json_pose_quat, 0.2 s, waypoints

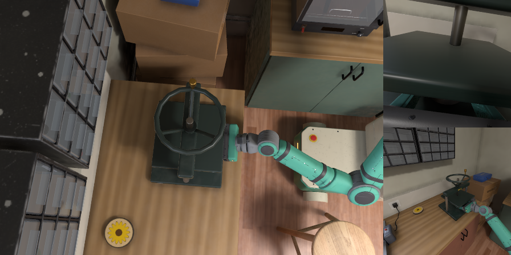R 741 143 902, 96 0 -28, 0 -100 0, 87. Camera 731 449 2166, 1 -28 -96, -100 -8 1
{"arm": {"position": [0.741, 0.143, 0.902], "rotation": [0.001, -0.799, -0.002, -0.602], "gripper": 0.087}}

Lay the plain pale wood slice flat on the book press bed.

{"arm": {"position": [0.741, 0.143, 0.901], "rotation": [0.001, -0.799, -0.001, -0.602], "gripper": 0.108}}
